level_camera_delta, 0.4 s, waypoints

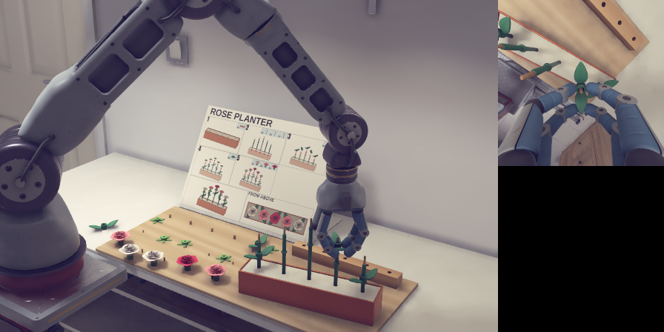R 179 638 1170, 2 100 1, 99 -2 10, 13, tips 18 -14 146, 18 15 146, -18 12 145, -18 -13 145. Base. Camera 802, 0 37 93, 100 0 0

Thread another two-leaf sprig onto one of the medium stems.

R500521500500500500487t500503499i500497499m500500500r500500500 B500500500
